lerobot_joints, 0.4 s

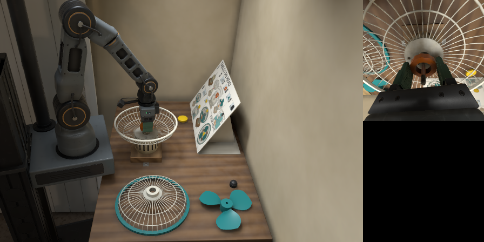R joints -7 4 141 0 35 -167, 336 32 151, -1 0 -100, 12 99 0, 54. Torso joints 543. Base. Camera 96 -1012 901, 29 77 -56, 95 -32 5
{"j1.pos": -6.7, "j2.pos": 4.3, "j3.pos": 141.3, "j4.pos": -0.1, "j5.pos": 34.9, "j6.pos": -166.5, "grip.pos": 58, "t1.pos": 542.7, "forward.pos": 0.0, "left.pos": 0.0, "turn_left.pos": 0.0}

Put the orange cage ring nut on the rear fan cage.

{"j1.pos": -6.8, "j2.pos": 4.6, "j3.pos": 141.7, "j4.pos": -0.1, "j5.pos": 34.2, "j6.pos": -166.4, "grip.pos": 50, "t1.pos": 542.7, "forward.pos": 0.0, "left.pos": 0.0, "turn_left.pos": 0.0}
